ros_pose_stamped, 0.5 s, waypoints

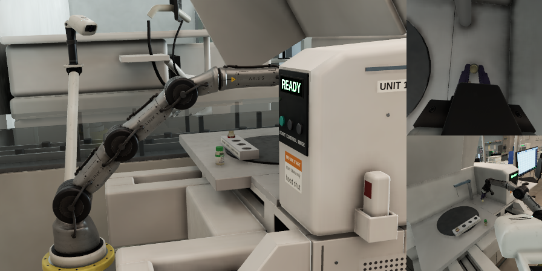R 685 -17 67, 50 -1 -87, -2 -100 0, 20. Camera 100 -1139 377, 19 96 -20, 98 -20 -4
pose: {position: {x: 0.6851, y: -0.0169, z: 0.0671}, orientation: {x: 0.966, y: -0.011, z: 0.259, w: 0.002}}
gripper: {position: 0.0195}

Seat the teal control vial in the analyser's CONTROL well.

pose: {position: {x: 0.6414, y: 0.0608, z: 0.1126}, orientation: {x: 0.964, y: 0.048, z: 0.260, w: -0.013}}
gripper: {position: 0.0098}
